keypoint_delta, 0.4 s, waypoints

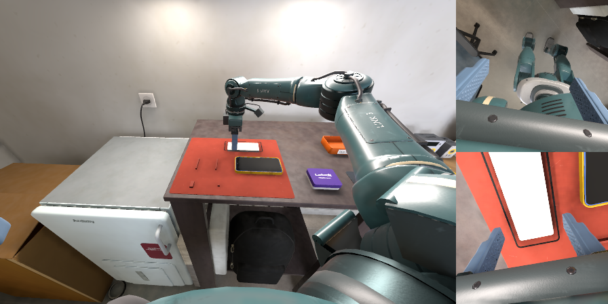R 27 365 551, -1 100 0, -5 0 -100, 80. L -236 122 31, 0 100 0, 86 0 51, 110. Base. Head -30 38. Camera 400, 0 61 79, 100 0 0

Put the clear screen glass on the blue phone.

R500516499500500500500501500 L500500500 B500500500 E501500
